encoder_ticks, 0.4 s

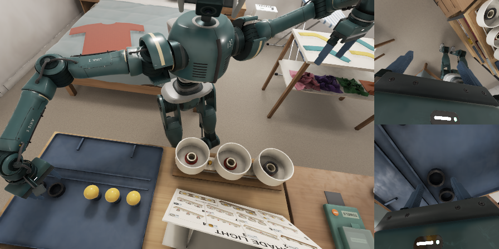R joints 75 102 -92 70 -81 76 -74, 237 -710 65, 0 1 -100, 66 -75 -1, 68. L joints 150 62 -112 101 -57 115 -139, 351 332 401, 0 0 -100, 0 -100 0, 110. Torso joints 430. Base. Camera 609 -397 736, -50 31 -81, 45 89 7
2906,3212,996,2849,1125,2910,1202,68,3751,2753,771,3194,1402,3361,467,110,430,0,0,2048

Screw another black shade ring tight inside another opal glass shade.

2875,3196,956,2841,1157,2846,1198,68,3747,2758,769,3204,1398,3354,469,110,435,0,0,2048
